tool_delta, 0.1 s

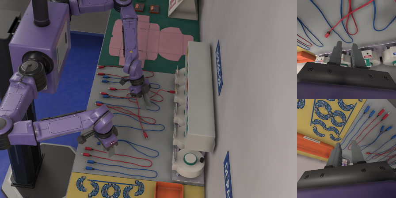R -35 1295 1032, 14 98 10, -59 0 81, 27. L 120 1429 1418, 37 88 -30, 64 -1 77, 26. Base. Camera 2329, 6 70 71, 100 -9 0

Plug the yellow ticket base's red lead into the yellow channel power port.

R500500500500500500500 L463450534515505529500 B500500500
